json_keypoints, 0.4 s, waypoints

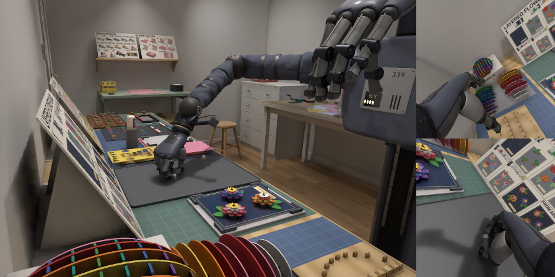R 604 -297 3, 0 0 -100, 88 47 0, 3, tips 17 33 106, 18 58 107, 6 43 73, -10 40 65, -22 40 59. L 563 206 315, 0 0 -100, -100 0 0, 96, tips 15 12 123, 21 -106 124, 4 -106 125, -13 -107 122, -28 -104 102. Base. Camera 896 445 345, -46 -85 -26, -88 48 2
{"right": {"points": [604.2, -297.8, 122.8, 593.7, -302.8, 2.8, 613.8, -292.0, 2.8], "thumb": [17.2, 32.8, 105.6], "index": [18.4, 58.0, 107.1], "middle": [6.1, 43.3, 73.2], "ring": [-10.4, 40.0, 65.0], "little": [-21.7, 39.5, 58.5]}, "left": {"points": [563.3, 205.9, 434.9, 505.2, 205.9, 314.9, 621.2, 205.9, 314.9], "thumb": [15.0, 12.0, 123.1], "index": [21.1, -105.7, 124.2], "middle": [4.0, -106.2, 125.3], "ring": [-12.6, -106.9, 121.5], "little": [-28.2, -104.4, 102.2]}, "base": [0.0, 0.0, 0.000]}

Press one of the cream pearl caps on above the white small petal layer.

{"right": {"points": [604.0, -295.8, 142.2, 594.7, -300.1, 22.2, 612.4, -290.6, 22.2], "thumb": [18.2, 35.6, 104.5], "index": [19.3, 55.3, 106.6], "middle": [6.1, 43.3, 69.0], "ring": [-10.4, 39.9, 60.5], "little": [-20.7, 40.6, 55.2]}}
